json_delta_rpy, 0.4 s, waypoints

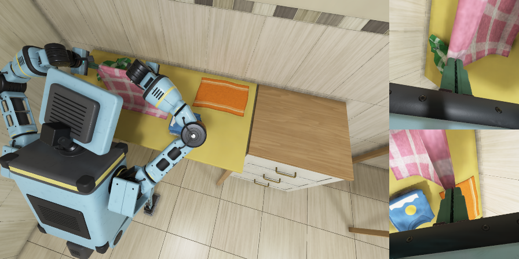R 572 -194 1130, 58 0 -81, 81 0 58, 2. L 568 152 1127, 58 0 -82, -82 0 -58, 1. Base. Camera 54 -520 1787, 41 12 -90, 26 -96 -1

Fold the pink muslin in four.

{"right": {"position": {"x": -2.8, "y": 0.1, "z": 1.6}, "rotation": {"roll": 0.0, "pitch": -0.3, "yaw": 0.0}, "grip": 0.00}, "left": {"position": {"x": -2.6, "y": 0.0, "z": 1.4}, "rotation": {"roll": 0.0, "pitch": -0.3, "yaw": 0.0}, "grip": 0.00}, "base": {"forward": 3.2, "left": 0.0, "turn_left": 0.0}}
